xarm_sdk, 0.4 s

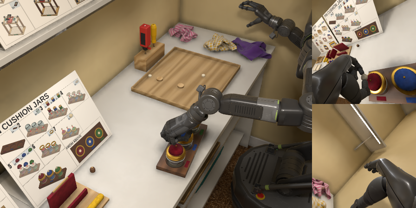R 410 -321 182, 89 -22 -41, 44 9 90, 96, tips 15 -12 123, 21 106 124, 4 106 125, -13 107 122, -28 104 102. L 385 642 119, -1 0 -100, -89 -45 0, 5, tips 18 -33 106, 18 -62 107, 6 -44 65, -10 -42 58, -21 -41 53. Base. Camera 43 1491 1025, 34 -70 -63, -90 -44 0
right.set_servo_cartesian([410.4, -320.8, 182.4, 114.5, 10.2, 80.5])
right.set_gripper_position(850)
right.move_thumb(14.9, -12.1, 123.0)
right.move_index(21.1, 105.7, 124.2)
right.move_middle(4.0, 106.4, 125.3)
right.move_ring(-12.5, 106.7, 121.6)
right.move_little(-28.2, 104.4, 102.2)
left.set_servo_cartesian([385.0, 642.0, 118.8, 179.7, 0.2, -63.2])
left.set_gripper_position(47)
left.move_thumb(17.5, -32.9, 105.9)
left.move_index(18.0, -61.9, 106.9)
left.move_middle(6.4, -44.4, 64.7)
left.move_ring(-10.0, -41.9, 57.7)
left.move_little(-21.5, -41.2, 52.6)
base.move(0.0, 0.0, 0.0)

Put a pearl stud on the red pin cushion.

right.set_servo_cartesian([410.1, -320.6, 182.7, 114.5, 10.1, 80.5])
right.move_thumb(14.9, -12.0, 123.1)
right.move_index(21.1, 105.6, 124.3)
right.move_ring(-12.6, 106.7, 121.6)
left.set_servo_cartesian([385.7, 640.9, 119.2, 179.9, 0.2, -63.1])
left.set_gripper_position(0)
left.move_thumb(18.3, -35.8, 104.7)
left.move_index(17.9, -59.7, 106.0)
left.move_middle(6.4, -44.5, 64.7)
left.move_ring(-10.4, -41.3, 58.2)
left.move_little(-21.1, -41.1, 52.6)
base.move(0.0, -0.1, 0.0)
